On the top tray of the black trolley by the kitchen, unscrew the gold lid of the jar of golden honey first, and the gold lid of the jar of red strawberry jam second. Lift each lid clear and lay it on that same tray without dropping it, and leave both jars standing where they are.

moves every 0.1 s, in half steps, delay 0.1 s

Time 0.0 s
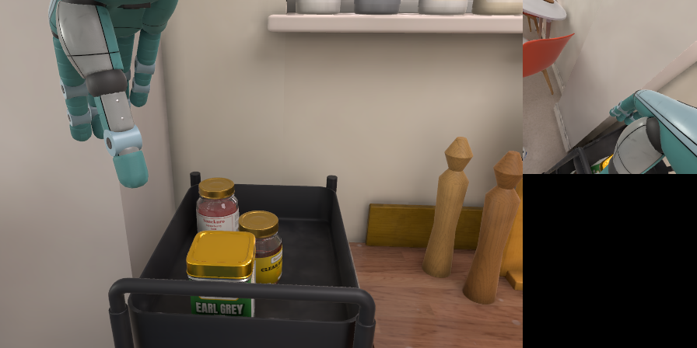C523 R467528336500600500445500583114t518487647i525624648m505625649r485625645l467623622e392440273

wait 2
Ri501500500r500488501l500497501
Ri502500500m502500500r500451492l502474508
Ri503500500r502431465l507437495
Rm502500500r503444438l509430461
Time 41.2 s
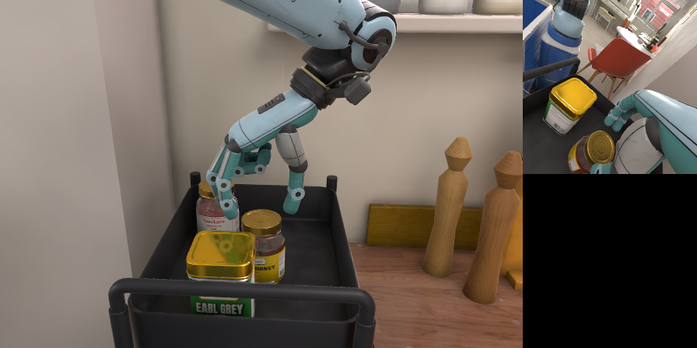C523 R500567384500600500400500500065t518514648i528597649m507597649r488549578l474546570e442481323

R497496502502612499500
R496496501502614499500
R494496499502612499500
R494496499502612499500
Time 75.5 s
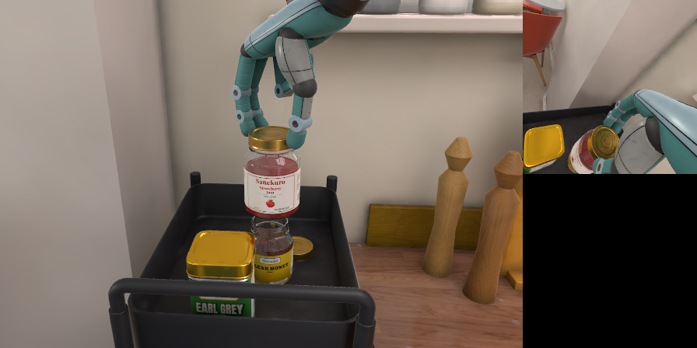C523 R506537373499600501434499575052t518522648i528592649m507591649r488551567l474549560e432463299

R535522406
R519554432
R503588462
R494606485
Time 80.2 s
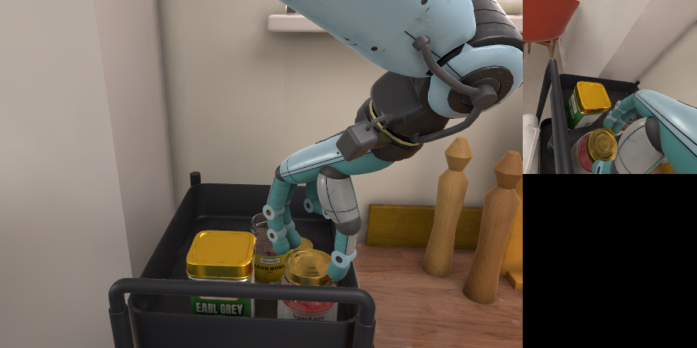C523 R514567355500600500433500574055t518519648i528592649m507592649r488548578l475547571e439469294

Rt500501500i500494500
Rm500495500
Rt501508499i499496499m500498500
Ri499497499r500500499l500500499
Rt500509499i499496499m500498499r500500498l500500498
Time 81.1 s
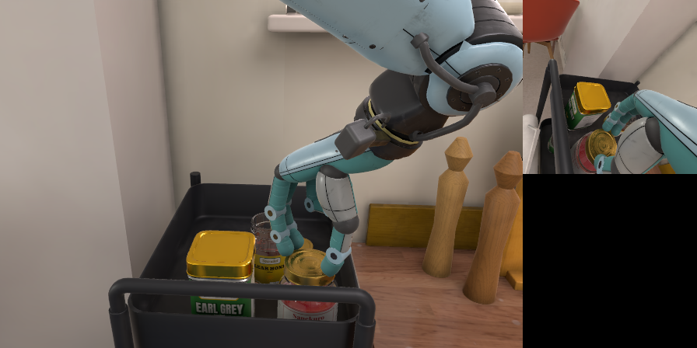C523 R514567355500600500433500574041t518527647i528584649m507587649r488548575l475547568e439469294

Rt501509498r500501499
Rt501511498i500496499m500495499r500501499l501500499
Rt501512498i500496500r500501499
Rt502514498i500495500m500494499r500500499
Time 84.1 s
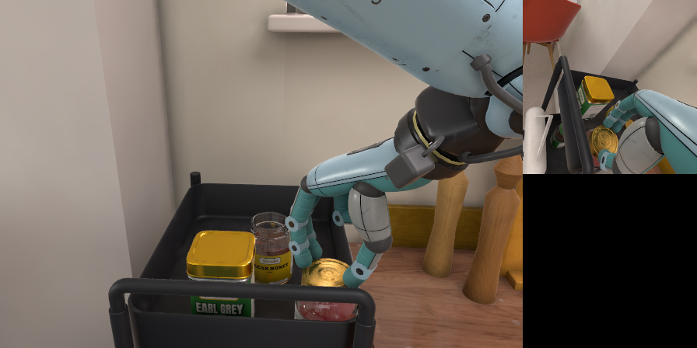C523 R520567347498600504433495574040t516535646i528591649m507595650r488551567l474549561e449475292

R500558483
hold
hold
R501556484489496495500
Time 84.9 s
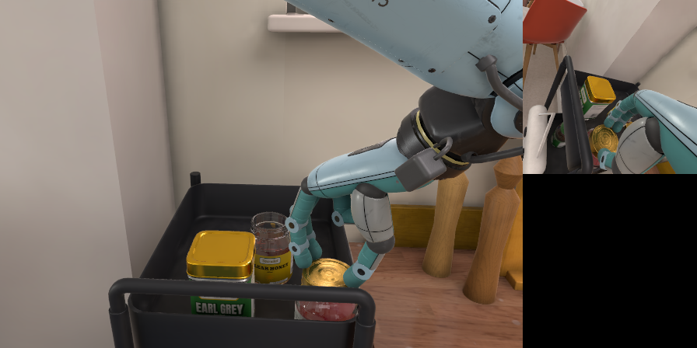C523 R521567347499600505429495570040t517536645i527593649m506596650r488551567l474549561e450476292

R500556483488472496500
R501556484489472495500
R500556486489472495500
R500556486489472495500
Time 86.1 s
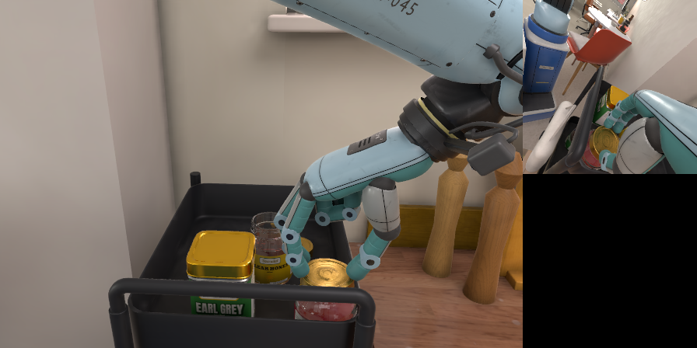C523 R520567348497600504404496527040t513535645i528591649m505594649r488551567l474549561e456483300

R501554487493456493500
R501554487494458495500
R499556488494458495500
R501556487494456495500
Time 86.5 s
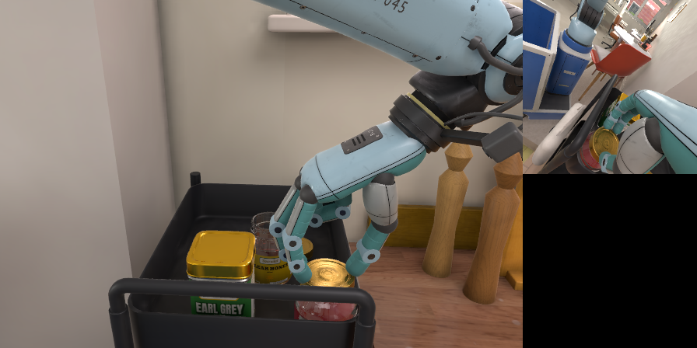C523 R520567348497600502400497502040t513533646i528588648m504592649r488551567l474549561e457486305

R501554487495456493500
R501554487495460493500
R503554486495472496500
R503554486495484496500
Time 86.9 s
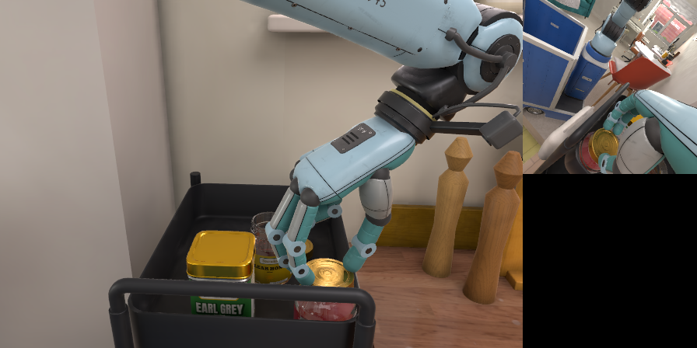C523 R519567348498600502402499479040t513530646i527586648m504590649r488551567l474549561e456486309

hold
hold
R505554487
R502506499500502500500
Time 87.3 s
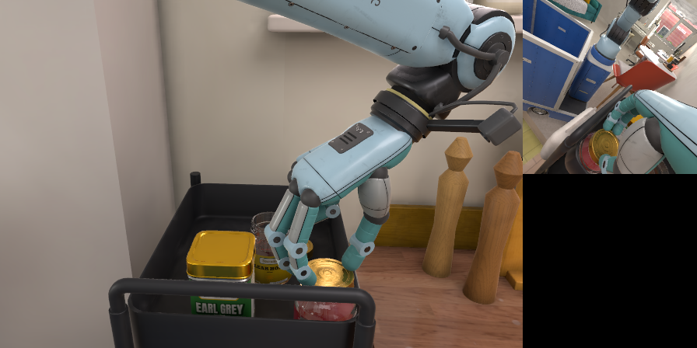C523 R519567348498600501403499475039t511530646i528585648m504589648r488551567l474549561e456486309

R501524497499508498500
R499536496497514495500
R495534496497518495500
R496530498498524497500
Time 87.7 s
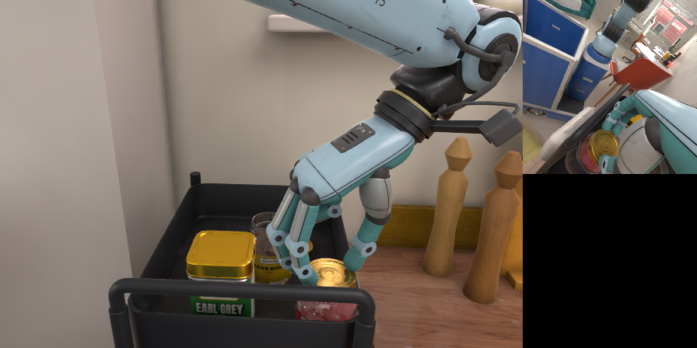C523 R519567348499600500402499481039t511529646i529583648m506588649r488551567l474549561e456486309

R497528499499540498500
R498528501499554498500
R498528501499564498500
R498528501501568497500
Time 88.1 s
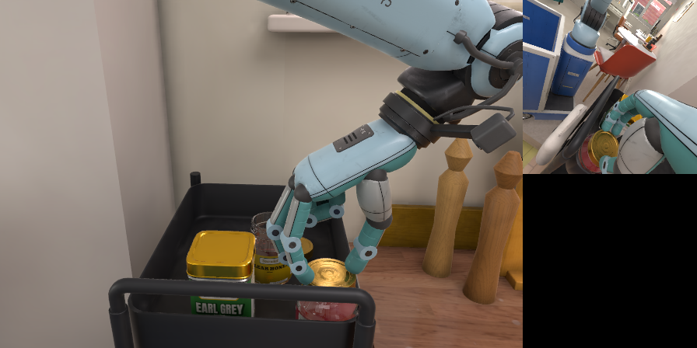C523 R519567348499600500400499506038t510529646i530582648m507588648r488551567l474549561e456485306

R501528497501568497500
R501528497502568499500
R501528497500568500500
R501528497499566498500
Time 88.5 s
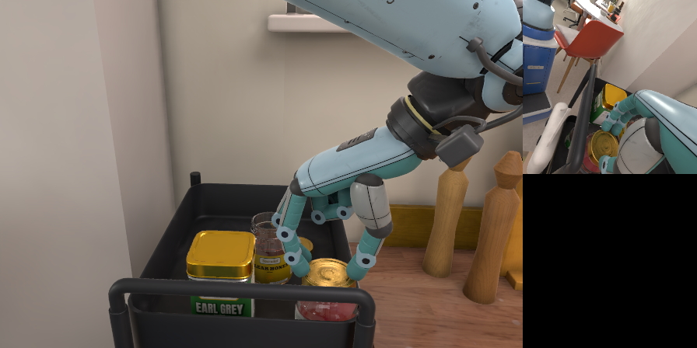C523 R519567348499600500411499545039t511528647i530582648m507588648r488551567l474549561e453480299

R501528497499554498500
R502530496499540498500
R504534495499524498500
R506538491
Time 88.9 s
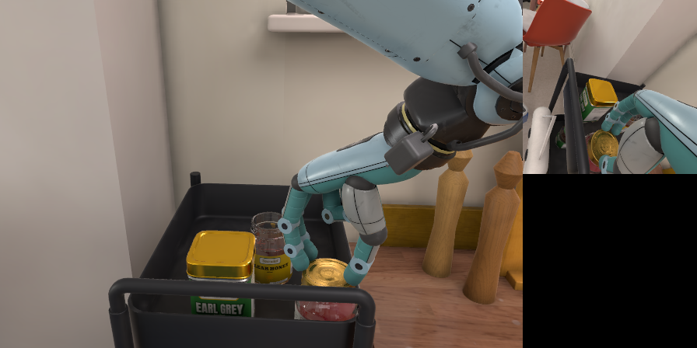C523 R519567348499600501428498570039t511529646i530583648m507588649r488551567l474549561e449475294

R508542490
R508546487
R508548487
R508552487
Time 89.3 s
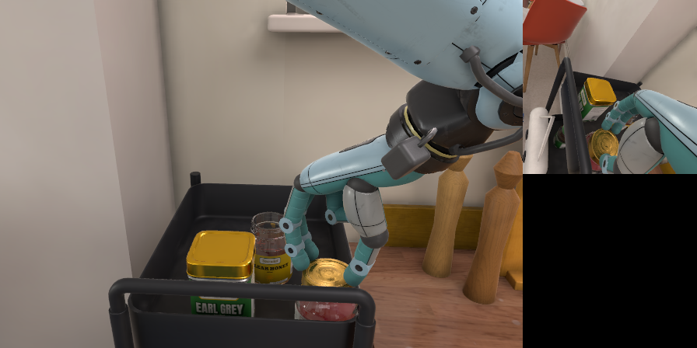C523 R519567348498600502430497571039t511532646i530585648m507591649r488551567l474549561e449475293

hold
R507552488
hold
hold
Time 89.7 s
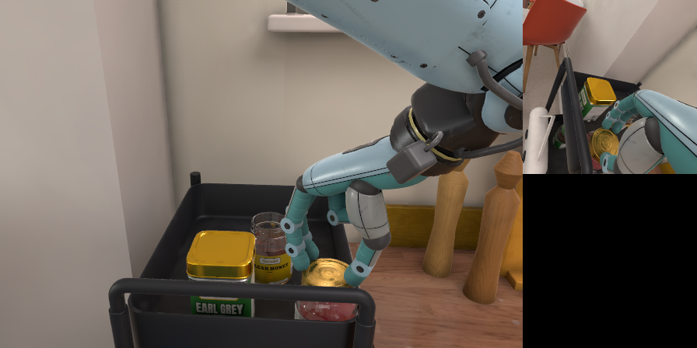C523 R519567348498600503430496571039t511533646i530587648m507592649r488551567l474549561e449475293

R505552489
R505554487
hold
R506556484
R506556484
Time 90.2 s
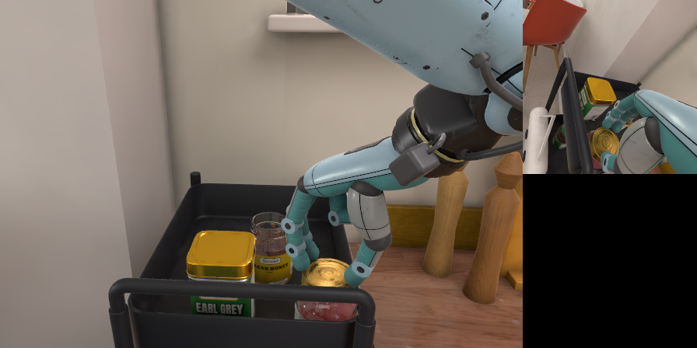C523 R520567347498600504430496571039t511534645i530588649m507594649r488551567l474549561e449475293

R505558482
R505558482
R505560479
hold
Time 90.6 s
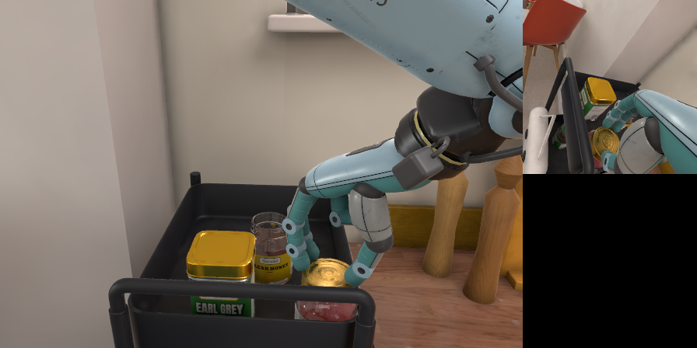C523 R520567347497600504430495571039t511536645i530590649m507595649r488551567l474549561e450476292

hold
hold
R504560485488492493500
R507562486488484493500
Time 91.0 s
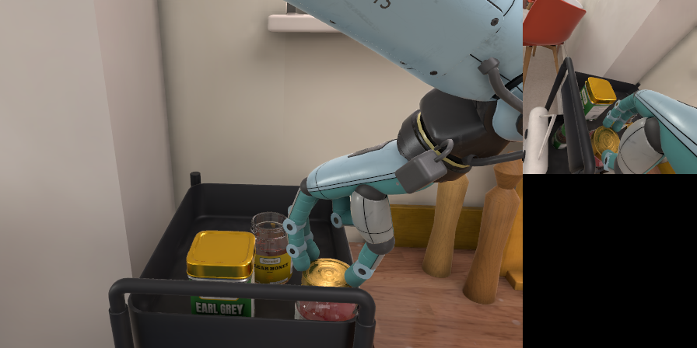C523 R520567347497600505430494571039t510537645i530591649m507597649r488551567l474549561e450476292

R507562486488478493500
R507564486488476493500
R506564484488474493500
R504564485488474493500
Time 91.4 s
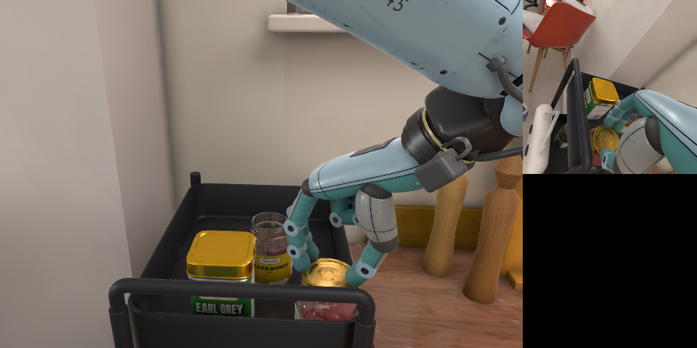C523 R521567347497600505423495563040t514537645i529593649m505597649r488551567l474549561e452478294

R503564483488474493500
R503564483488472493500
R503564483490472492500
R503564486490474492500
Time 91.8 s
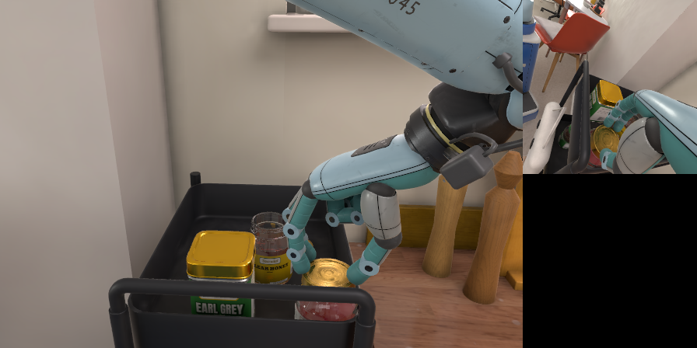C523 R521567347497600505414495551040t514537645i529593649m505597649r488551567l474549561e454480296

R503564486490482492500
hold
hold
hold
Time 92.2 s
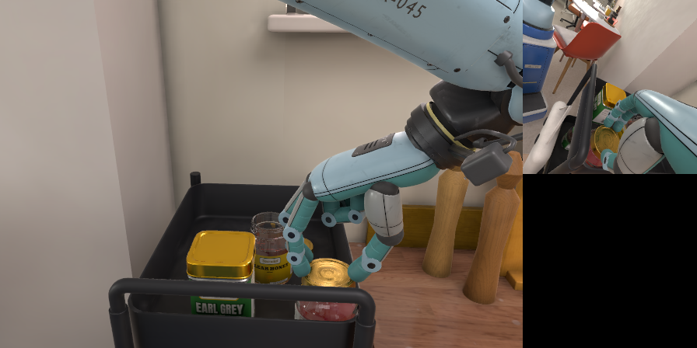C523 R521567347496600505409495541039t512537645i529592649m505597649r488551567l474549561e456482298

R503562486490486492500
R503562486490472492500
R503562486492464491500
R503562486492462491500
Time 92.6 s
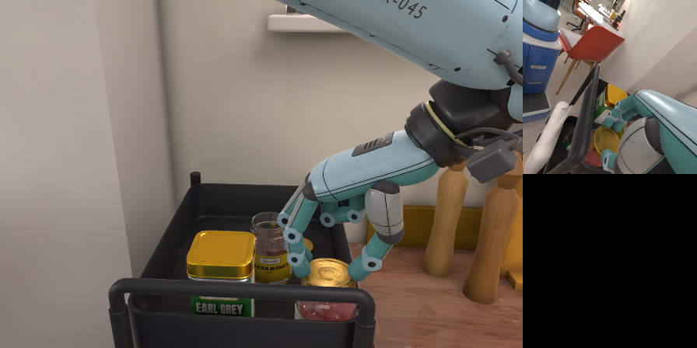C523 R521567347496600504406495534039t511537645i529592649m505596649r488551567l474549561e457483299

R503560486492460491500
R504560488492460491500
R504562488492462491500
R504562488493462490500
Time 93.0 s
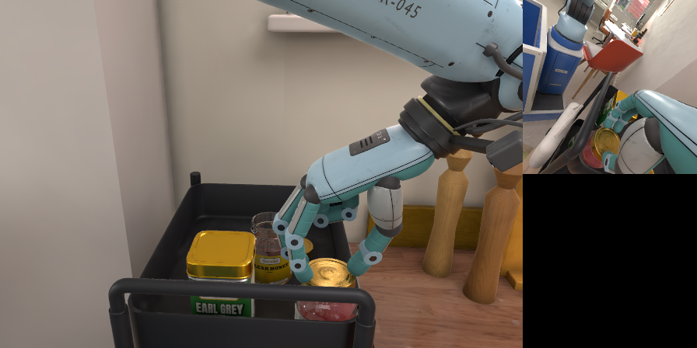C523 R521567347496600503400496508039t508535645i529589648m505595649r488551567l474549561e458486304

R504562488493462490500
R505562489494460492500
R505562489494460492500
R505562489495464493500
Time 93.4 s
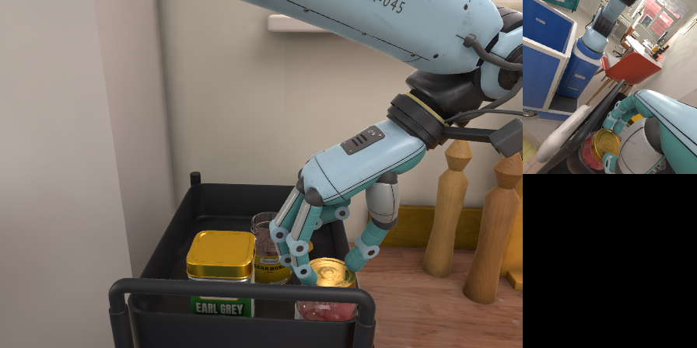C523 R521567347496600502401497488038t507534645i529586648m505593648r488551567l474549561e458487307

R505562489497474492500t514526493r500500499
hold
hold
hold
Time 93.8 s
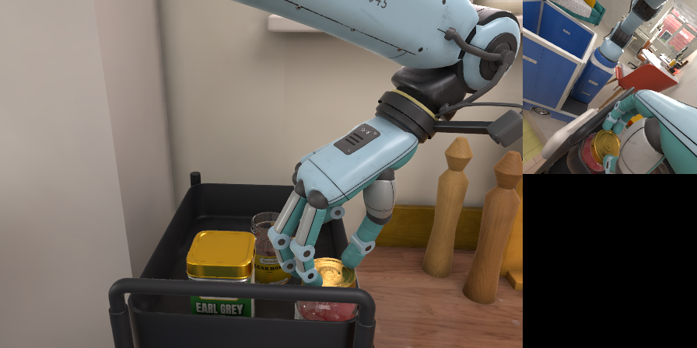C523 R520567347497600502404498471038t505532645i529584648m505591648r488551567l474549561e457487310

R508560490
R508548490
R508534490
R504524492
R502518496
R498514501
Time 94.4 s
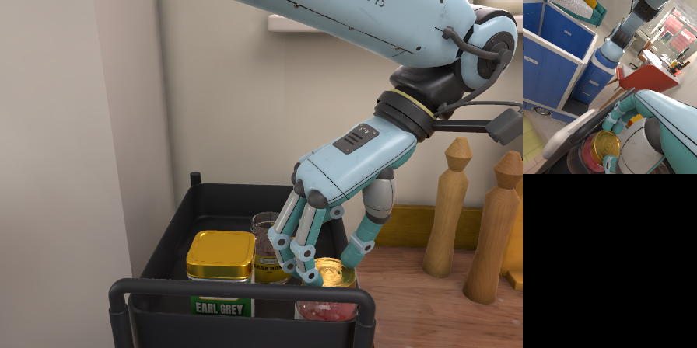C523 R520567347497600501404498471038t505531645i529583648m505590648r488551567l474549561e456487310

R497512502
R495512503
R493512507
R485514520
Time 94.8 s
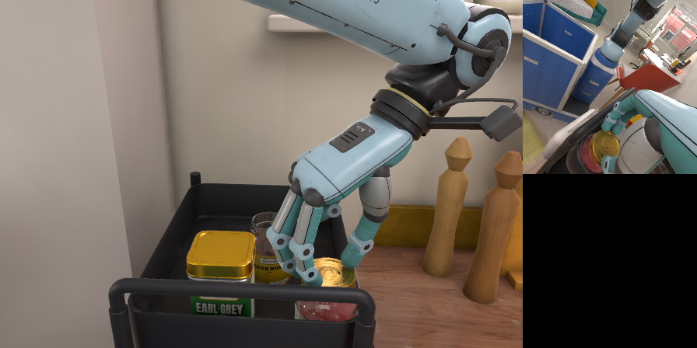C523 R520567348498600500404499471038t508530646i530582648m506589648r488551567l474549561e455486310

R475516531
R469518536
R467518533
R473518524
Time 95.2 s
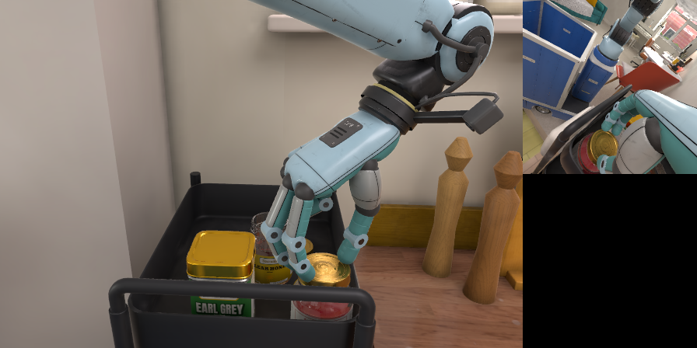C523 R518567352500600500404500471039t514528647i530582648m506587649r488551567l474549561e453484312

hold
R492518503
Rt507532490
hold
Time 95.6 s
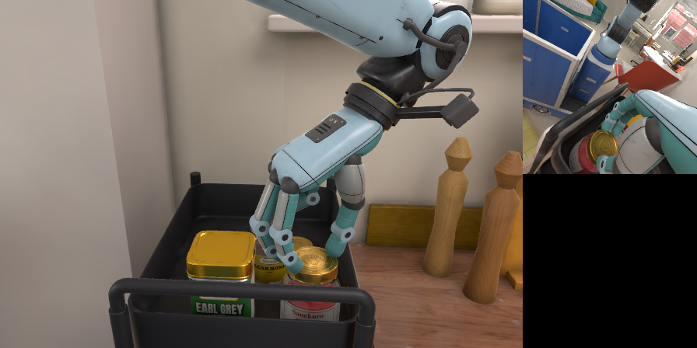C523 R515567355501600500404501471039t514527648i530582648m506587649r488551567l474549561e451483313

R498500501500500500500
R497504502
R496508501498500501500t506531491i497486497m501484495
R493504500t505521495i497493499m501490497r500499502l501499502
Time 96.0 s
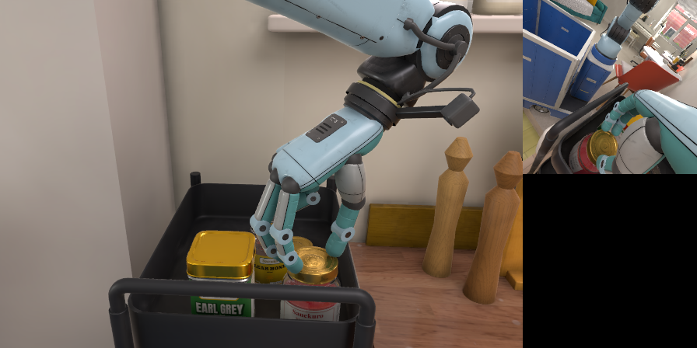C523 R515567355500600500404500470039t515528648i530582648m506587649r488551567l474549561e451483313

R493498500t504501499i499506500m501502499r500499505l501498507
R493494500500504500500t503487500i499515500m501510500r500496508l501498506
R490492500500510500500t503484500i500516500m501511500r500498508
R490488500500524500500t501482501i499512501l500500502
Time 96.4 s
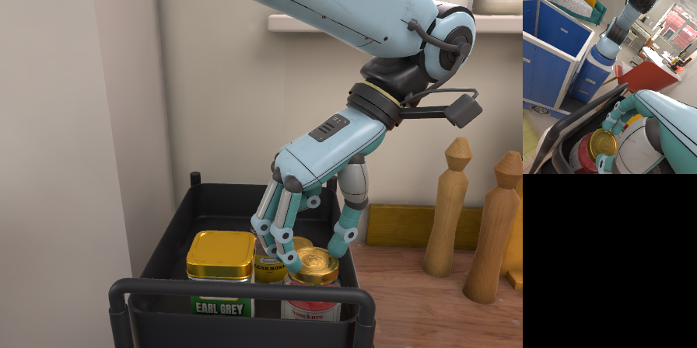C523 R516567355499600499404499471045t517527647i529588649m507591648r488549572l475547566e450482313

R487486499502540499500t500493500i499503500r500500503l500500502
R486486497501566497500t500499500r500500502l500500502
R486488497501590497500t500502500l500500502
R484492499502606499500l500500502
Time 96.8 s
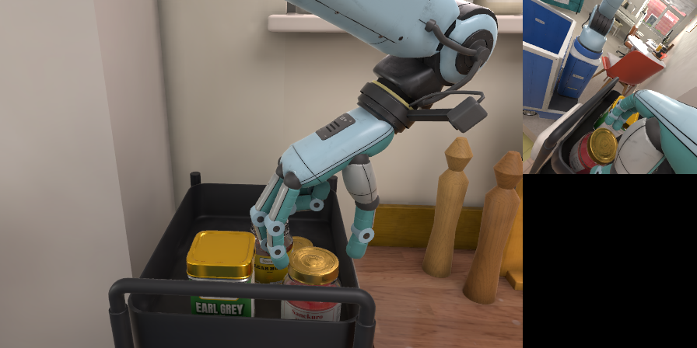C523 R516566355499600499400499494069t518511648i528599649m508599649r489548578l475547569e447478308

R487492499502608499500t500503500i500498500m500499500
R490492500502592499500t500502500i500499500
R493492500502570499500t500509500i500496500m500496500r500500499l501500499
R496496501503542501500t500501500i500499500m500499500r499500500l501499500
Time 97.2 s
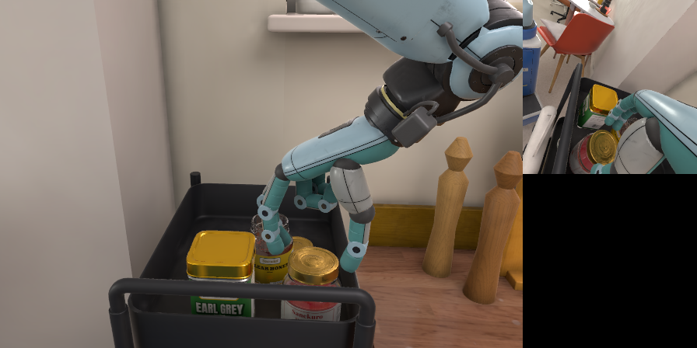C523 R515565354499600499419500558065t518515648i528597649m508598649r488548578l474547571e439468296

Rt500503500i500498500m500499500
R499500503t500498500m500499500r500500501l500500501
hold
hold
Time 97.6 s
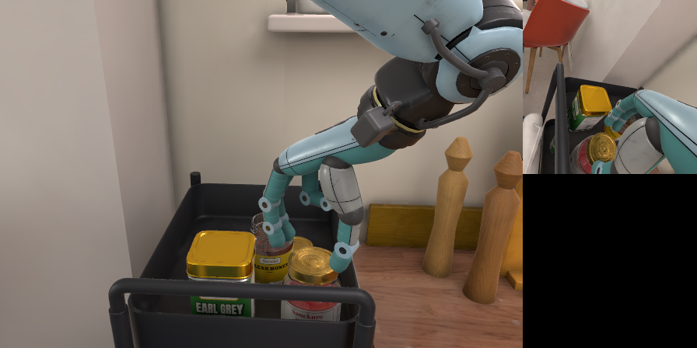C523 R514565354499600500427499568060t518518648i528595649m507596649r488547579l475546571e439468295

hold
hold
R501500502
R501500502
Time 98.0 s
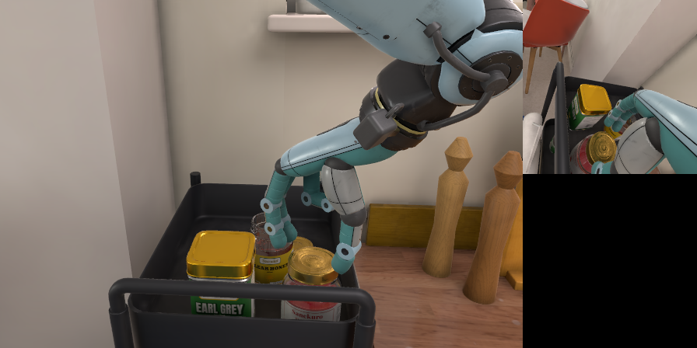C523 R515565355499600500427499568061t518517648i528595649m507595649r488548579l475547571e440469295

hold
R498500501
hold
hold
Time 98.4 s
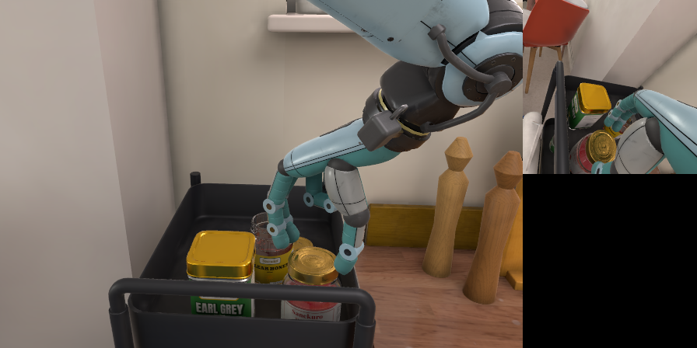C523 R515565355499600500427499568061t518517648i528595649m507595649r488548579l475547571e441469295

hold
R497508502499500498500t500499500i500501500
R497516502
R498522504499500498500
R499520503
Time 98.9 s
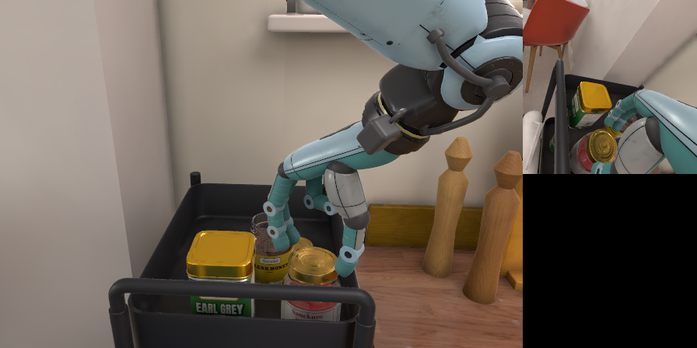C523 R515567355499600500427500568061t518516648i528595649m507595649r488548579l475547571e441470296

R499514503501500497500
hold
hold
hold
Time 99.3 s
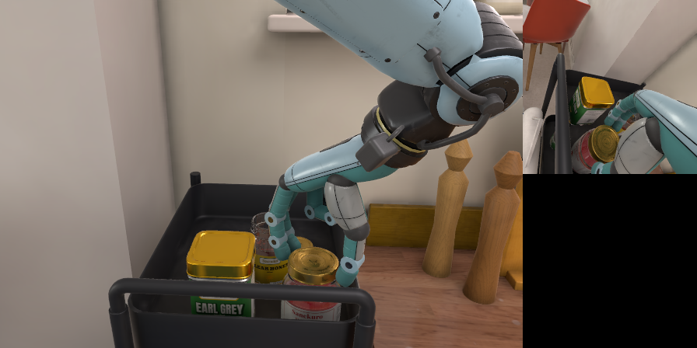C523 R516570355500600500427500568062t518516648i528595649m507595649r488548579l475547571e442471296

hold
hold
R493498500
R492496498
R493496500
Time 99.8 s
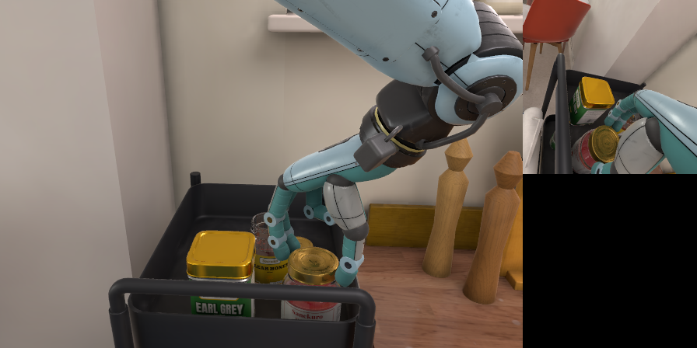C523 R516570355501600500427500568062t518516648i528595649m507595649r488548579l475547571e441470296

hold
hold
hold
Rt500504500i500497500m500497500
R496498501t500505500i500495500m500495500
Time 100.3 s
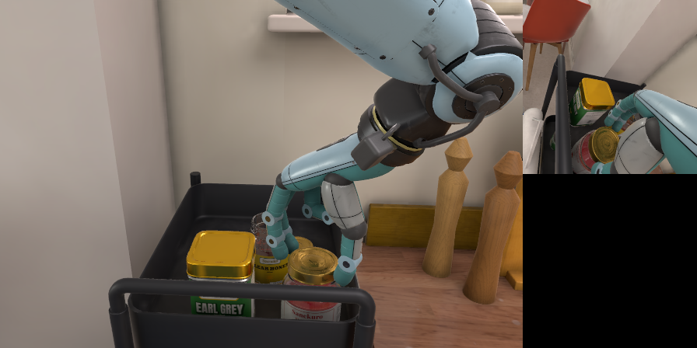C523 R515569355501600500427500568062t518516648i528595649m507595649r488548579l475547571e441470296

Rt500501500
Rt500499500i500500501m500500501
Rt501513499i500495500m500495499r500500498l500500498
Rt502528495i499488498m500488497r500500496l501500497
Rt503537491i498483496m499483494
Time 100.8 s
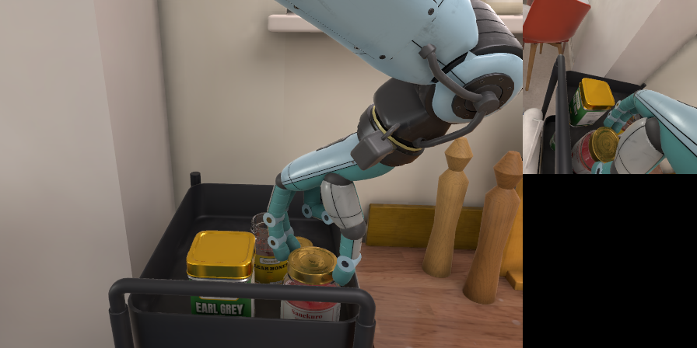C523 R515569355501600500427500568056t518518648i528592650m507592649r488548579l475547571e441470296

Ri498483496r500500496l501501497
R497494502t502536491i498481497m500481495r500500496l501501497
R496488501i499481497l500501497
R497486499r500501497l500500497
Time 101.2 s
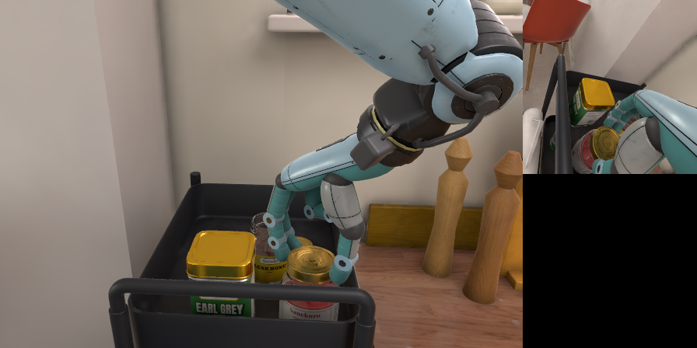C523 R515569355501600500427500568053t518520648i528590649m507591649r488548573l475548566e441470296

R497486499i498482496r500501497l500500497
hold
Rt503537490r499501497l500501498
hold
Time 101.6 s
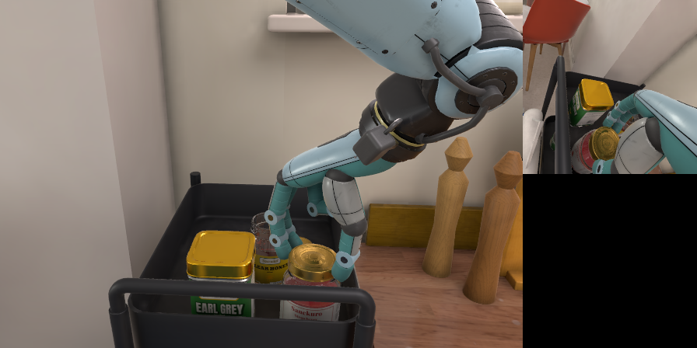C523 R515568355500600500427500568052t518520648i529590649m507590649r489548570l475548563e440469295

hold
R494476502500508500500r500502499l500501499
R494456502500514500500
R496428501499518498500
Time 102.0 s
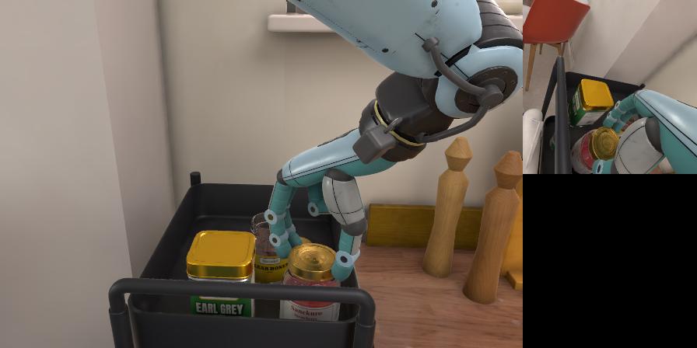C523 R515568355500600500428500569052t518520648i529590649m507590649r488549568l474549561e439469295

R494408502499520498500
R494388502500520500500
R492376506500520500500
R478384525500518500500
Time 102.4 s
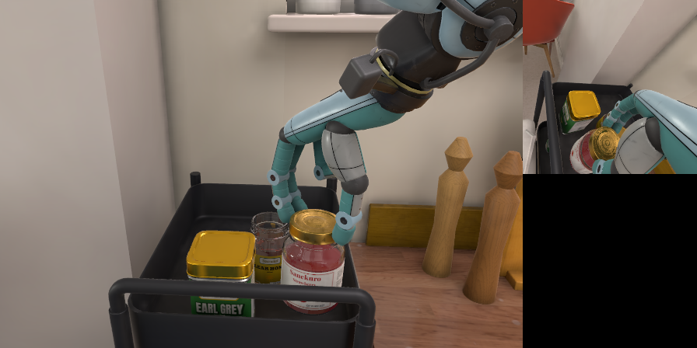C523 R515554355500600499436501577052t518520648i529590649m507590649r488551567l474550561e433462292

R462404550500518500500
R445440579500518500500
R436470597500520500500
R431490605500520500500
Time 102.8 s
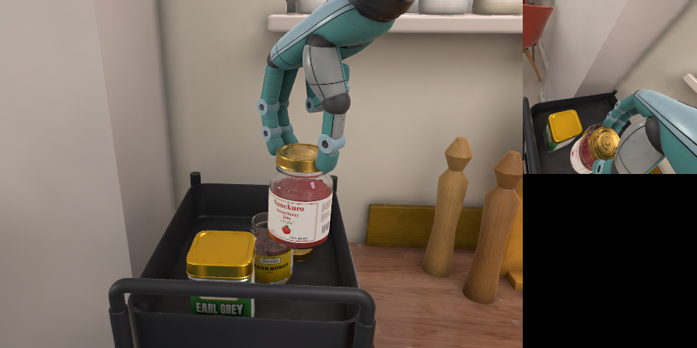C523 R510536362501600499446501584052t518520648i529590649m507590649r488551567l474550561e425457291

R431496608502520499500
R431498608502520499500
R434500608503520501500
R434500608503520501500
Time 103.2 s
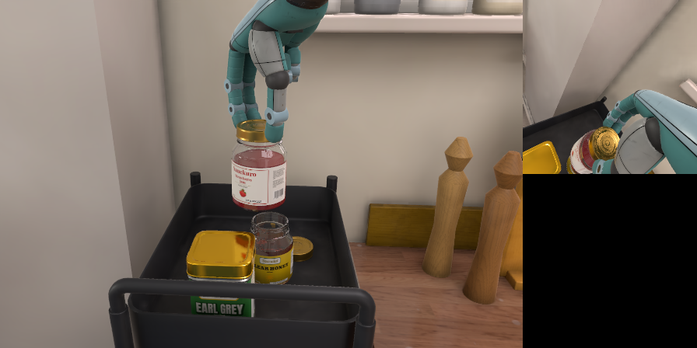C523 R496535384501600499458502591052t518520648i529590649m507590649r488551567l474550561e418455298

R436504609503518501500
R440514607500520500500
R447530599501520502500
R465564572501520502500
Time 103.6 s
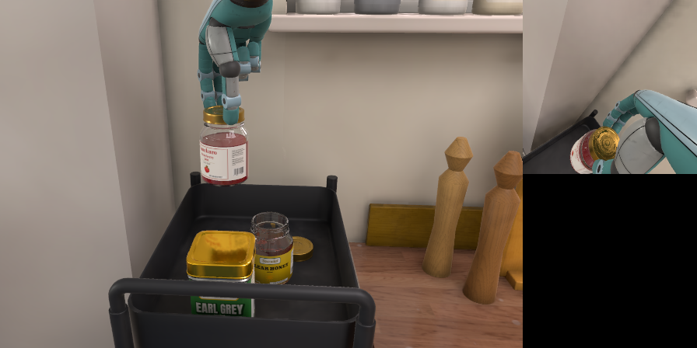C523 R485535400501600499468501595052t518520648i529590649m507590649r488551567l474550561e416456303

R484598545503520501500
R501622519501520502500
R500618507502520499500
R500604500502518499500
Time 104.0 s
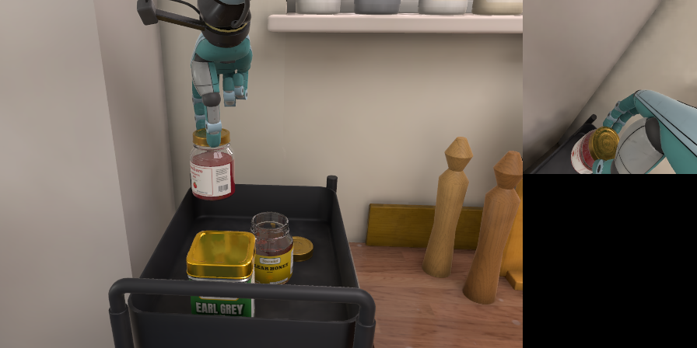C523 R480550411500600499480501598052t518520648i529590649m507590649r488551567l474550561e416460309

R498586497501518497500
R498562497501520497500
R496540498502518499500
R497520499502512499500
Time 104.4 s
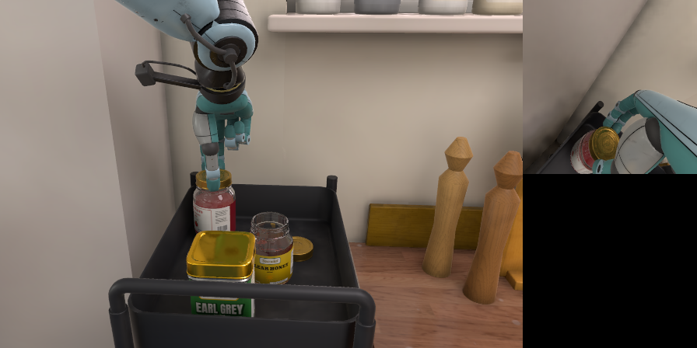C523 R480567411500600499492501600052t518520648i529590649m507590649r488551567l474550561e417463310

Rt504537490i497482496r500501499
hold
hold
hold
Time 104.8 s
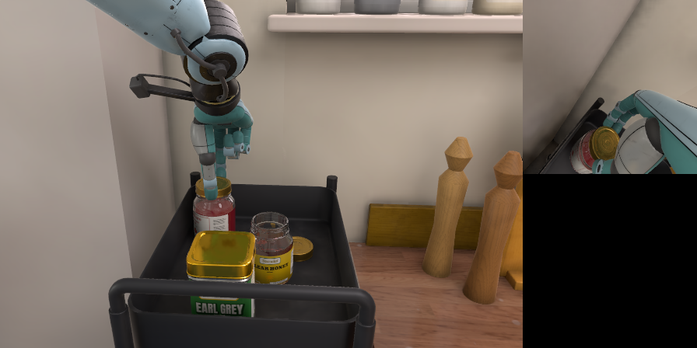C523 R480569411500600500497500600052t519520648i528590649m507590649r488551567l474550561e417464311

R499506498
R499516498
R497524499
R497528499
